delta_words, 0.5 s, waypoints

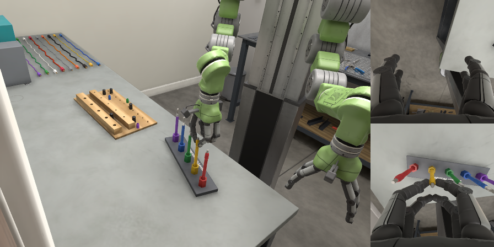R 100 521 714, 0 100 0, -52 0 85, 8, tips 18 -11 146, 18 13 146, -18 7 144, -18 -6 144. L 379 493 469, 0 100 0, -76 0 65, 126, tips 18 74 147, 18 -74 147, -18 -74 147, -18 74 147. Base. Camera 670, 4 54 84, 100 -8 0

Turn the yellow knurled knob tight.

R near 20 cw 67 close 8t500509497i500488495m500492497r500508497 L right 0 B500500500
